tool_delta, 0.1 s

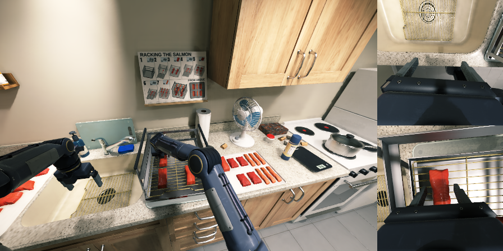R -171 621 602, -6 91 40, 99 0 16, 68. L -462 530 334, 0 100 1, 99 -1 14, 110. Base. Head -8 32. Camera 887, 0 53 85, 100 0 0

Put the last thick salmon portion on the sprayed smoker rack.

R502500492 L500500500 B500500500
